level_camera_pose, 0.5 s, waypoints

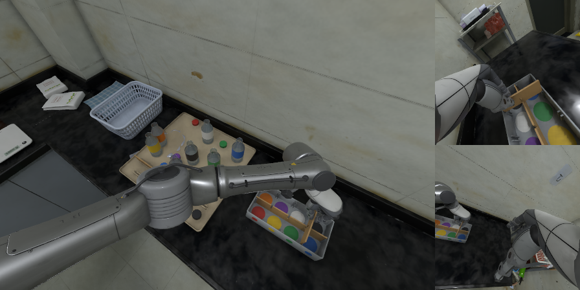R 276 264 -77, 0 100 0, 81 0 58, 104, tips 9 -10 133, 25 112 135, 7 113 135, -11 113 131. L 285 628 183, 0 100 -7, -83 4 56, 0, tips 17 -43 135, 19 -57 136, 7 -48 68, -11 -46 60. Base. Camera 1470, -2 80 60, 100 3 0
R569566231500600500581500558104t500500500i500500500m500500500r500500500 L571657296500600493417504556000t500500500i500500500m500500500r500500500 B500500500

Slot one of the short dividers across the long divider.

L571658296500600493417504556001t503478491i504522490
